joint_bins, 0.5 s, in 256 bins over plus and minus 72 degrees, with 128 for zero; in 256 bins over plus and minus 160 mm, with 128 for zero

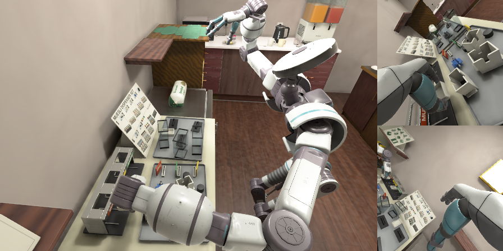R joints 131 74 -34 128 -84 92 -155, 462 -306 567, 48 -1 -88, 78 46 42, 119, tips 21 -14 152, 30 130 154, 6 130 155. L joints 109 65 -76 81 118 -71 -80, 786 437 115, 26 0 -97, -8 100 -2, 31, tips 22 -23 153, 22 -93 155, 9 -56 79. Torso joints 423. Base. Camera 535 927 867, 6 -80 -59, -100 -8 1

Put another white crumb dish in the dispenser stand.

128 128 128 128 128 128 128 255 128 128 128 128 128 128 128 128 128 123 118 127 108 131 125 110 33 128 128 128 128 128 128 128 128 128 129 128 128 128
